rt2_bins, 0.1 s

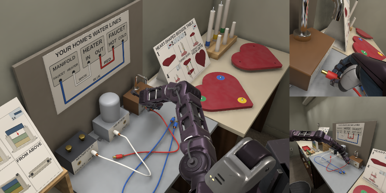R 104 -762 50, 17 -21 -96, -78 -62 0, 11, tips 13 27 104, 21 51 106, 6 50 105, -9 36 47, -18 35 42. Base. Camera 300 303 1056, -12 -75 -65, -99 15 0

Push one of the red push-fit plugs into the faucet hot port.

0 130 126 128 128 128 128 255 129 130 126 127 126 127 128 128 128 128 128 128 128 128 128 128 128 128
